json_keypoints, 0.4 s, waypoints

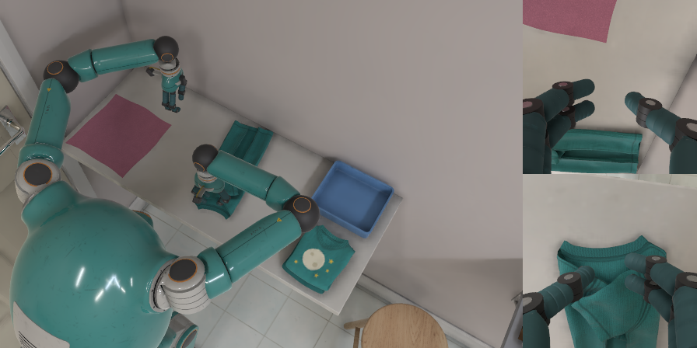R 384 -53 854, 0 0 -100, -19 98 0, 28, tips 0 -23 145, 12 22 147, -12 22 147. L 576 218 935, 0 -1 -100, 98 21 0, 28, tips 0 23 145, 12 -22 147, -12 -22 146. Base. Camera -169 -593 2280, 43 28 -86, 56 -83 1
{"right": {"points": [384.7, -52.7, 974.2, 389.0, -76.3, 854.2, 379.6, -29.0, 854.2], "thumb": [0.0, -23.3, 145.3], "index": [11.5, 22.0, 146.7], "middle": [-11.5, 22.0, 146.5]}, "left": {"points": [576.1, 219.9, 1055.3, 599.7, 223.3, 935.2, 552.3, 213.4, 935.4], "thumb": [0.0, 23.2, 145.5], "index": [11.5, -22.5, 146.7], "middle": [-11.5, -22.3, 146.4]}, "base": [0.0, 0.0, 0.000]}

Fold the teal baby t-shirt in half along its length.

{"right": {"points": [387.1, -53.4, 939.4, 391.6, -76.9, 819.3, 382.2, -29.3, 819.4], "thumb": [0.0, -23.9, 145.4], "index": [11.5, 21.9, 146.8], "middle": [-11.5, 21.8, 146.5]}, "left": {"points": [576.1, 220.0, 1055.3, 599.8, 223.4, 935.2, 552.2, 213.4, 935.4], "thumb": [0.0, 23.7, 146.1], "index": [11.5, -22.7, 146.8], "middle": [-11.5, -22.5, 146.6]}, "base": [0.3, -0.2, 0.000]}
